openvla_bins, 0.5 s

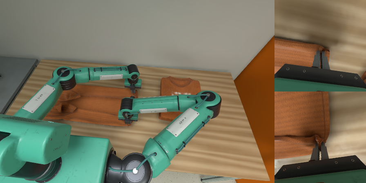R -53 191 913, -2 55 83, 100 7 -3, 6. L -28 -1 1046, 0 56 83, 100 8 -5, 4. Base. Camera 884, 1 -56 -83

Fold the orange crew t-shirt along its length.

113 99 89 128 129 128 0 114 99 88 128 129 127 0 128 128 128
